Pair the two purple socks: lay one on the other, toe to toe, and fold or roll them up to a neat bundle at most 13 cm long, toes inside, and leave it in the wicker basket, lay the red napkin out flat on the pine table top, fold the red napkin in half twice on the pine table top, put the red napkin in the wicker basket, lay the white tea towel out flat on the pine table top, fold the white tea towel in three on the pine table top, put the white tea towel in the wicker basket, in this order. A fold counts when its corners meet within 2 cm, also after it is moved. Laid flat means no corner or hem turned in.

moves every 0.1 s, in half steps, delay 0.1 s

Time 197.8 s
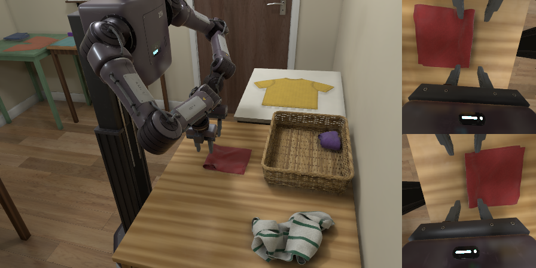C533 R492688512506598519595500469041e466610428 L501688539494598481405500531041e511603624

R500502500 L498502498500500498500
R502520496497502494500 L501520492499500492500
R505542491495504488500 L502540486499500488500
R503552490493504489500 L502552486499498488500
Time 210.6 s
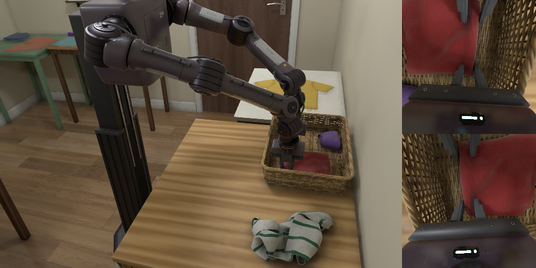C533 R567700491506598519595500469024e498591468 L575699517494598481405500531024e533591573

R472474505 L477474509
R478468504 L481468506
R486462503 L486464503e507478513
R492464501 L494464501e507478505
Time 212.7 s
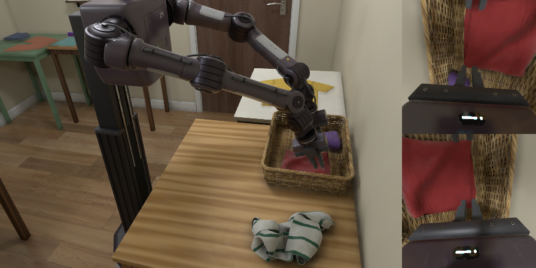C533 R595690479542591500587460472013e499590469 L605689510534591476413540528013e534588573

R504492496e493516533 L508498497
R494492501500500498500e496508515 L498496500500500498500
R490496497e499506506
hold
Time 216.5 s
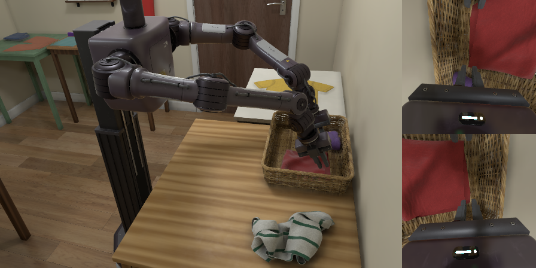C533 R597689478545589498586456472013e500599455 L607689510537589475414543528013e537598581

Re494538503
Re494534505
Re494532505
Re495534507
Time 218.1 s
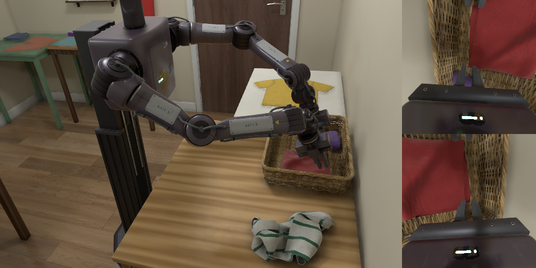C533 R597689478545589499586457472013e490629456 L607689510537589475414543528013e537598581

R500500498e492520523
R509510493498502498500e506498519
R519516492
R525520487496500498500
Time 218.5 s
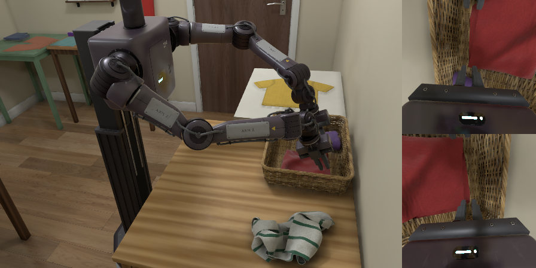C533 R599691477545589498585456472013e488633460 L607689510537590475414543528013e537598581

R525524487496500498500
R521524490
R513522493
R506518495
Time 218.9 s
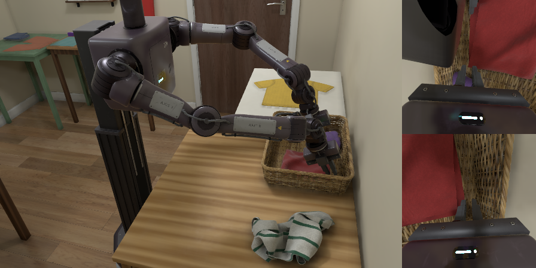C533 R605697475545589496585455473013e494626465 L607689510537590475414543528013e537598581

R498514498e511478527
R492508501e501494514
R488504499
R483502496
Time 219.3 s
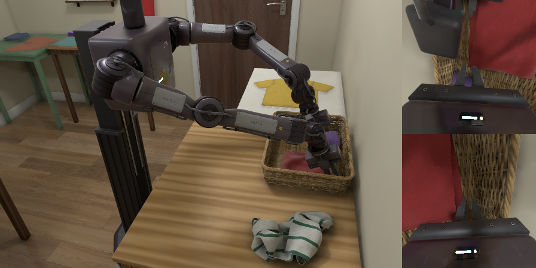C533 R607700475546589496585455473012e497621471 L607689510537589475414543528013e537598581

R477502492
R473502489
R475502489
R479502492
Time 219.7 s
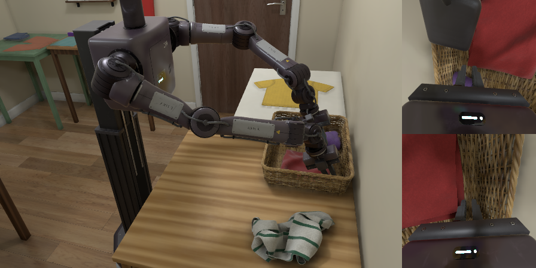C533 R604700473546589496585455473012e493627466 L607689510537590475414543528013e537598581

R483498496
R486490499
R488478501
R486464503
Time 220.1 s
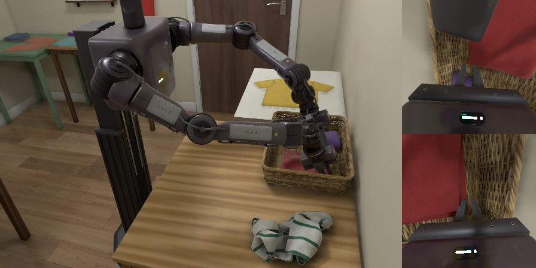C533 R602699473546589496585455473013e490631463 L607689510537590475414543528013e537598581

R483458508
R481460508
R481466510e490514499
R485474506e492510503
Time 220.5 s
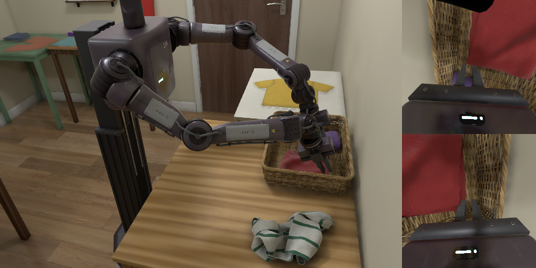C533 R599691475546589496585455473013e487634460 L607689510537590475414543528013e537598581

R490484505 L498498500
R494492503
hold
hold
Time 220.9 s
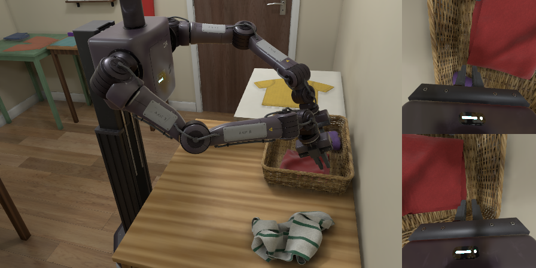C533 R598688476546589496585455473013e486636460 L607689510537590475414543528013e537598581

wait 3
R496496500
hold
hold
R490514505500502504500
R487528509499502510500
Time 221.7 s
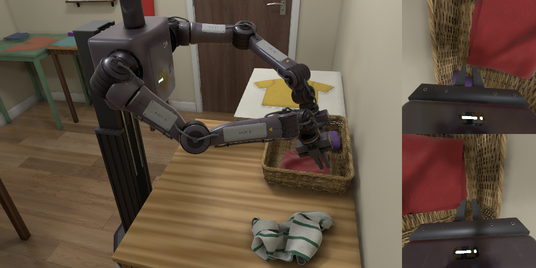C533 R598688476546589496585455473013e486636460 L607689510537590475414543528013e537598581

R487536511499502514500
R487536511499502514500
R488532505
R492522503500500504500
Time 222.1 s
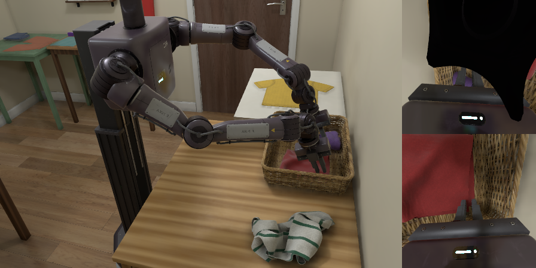C533 R595696478537593495589463471013e489634464 L607689510537590475414543528013e537598581

R494514499
R498506500
R500502496
R501498492
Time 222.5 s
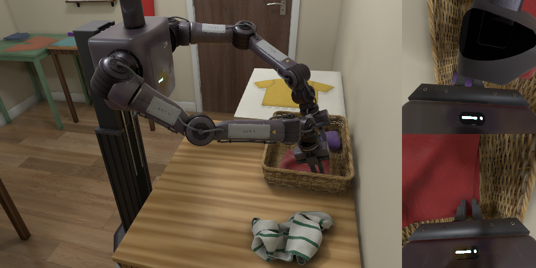C533 R595700478535594495589465471013e490632465 L607689510537590475414543528013e537598581

R503498490
R503498490
R501498490
R499498494
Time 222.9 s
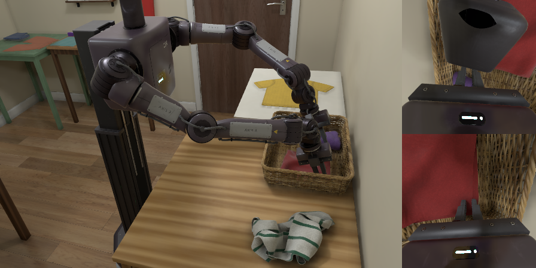C533 R597700476535594495589465471013e491630466 L607689510537590475414543528013e537598581

R498498496
hold
hold
hold
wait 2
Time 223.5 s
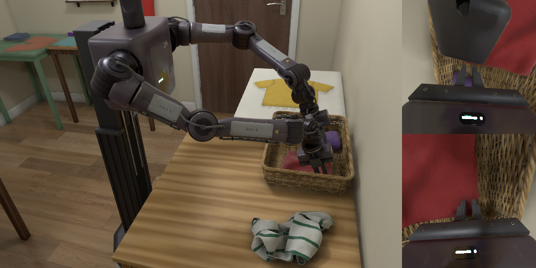C533 R597700475535594495589465471013e492629466 L607689510537590475414543528013e537598581

R494498499
hold
hold
R492498505
R491498511
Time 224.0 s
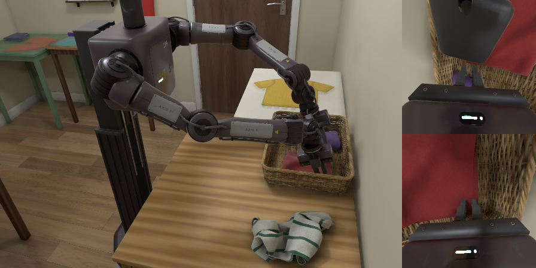C533 R597700475535594495589465471013e491630466 L607689510537590475414543528013e537598581

R488498515
R488498517
R488498517
R490496517
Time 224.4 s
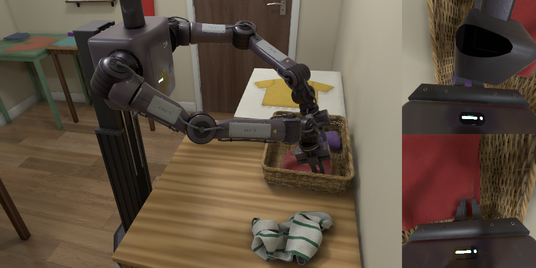C533 R596700479535594495589465471013e490632466 L607689510537590475414543528013e537598581

R491498511
R493496507 L498498498
R494486503 L497498486494502499500
R492476499500500500497 L493498473488506499500
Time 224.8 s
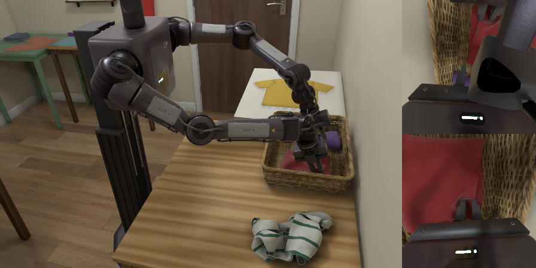C533 R595700481535594495589465471013e489633466 L607689509537589475414544528013e537598581

R485472492498502502500 L494500460486506499500
R477474488497502506500 L493500452488506499500
R470480485497502510500 L492502447490506501500
R466486482495502513503 L492504447490504501500
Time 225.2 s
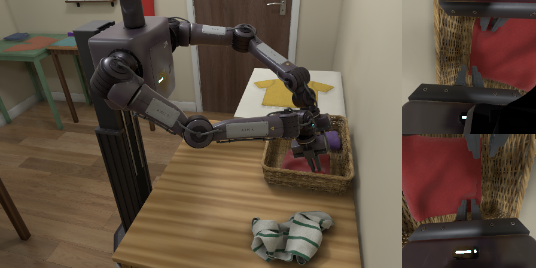C533 R592694480532594493590467471009e488635465 L606690500536586465416546527013e537600580

R466488482495502513500 L493504450492504499500
R468488483495502511500 L493500456494504499500
R475492489497502506500 L495500468
R483496492498502504500 L496500480496500500500
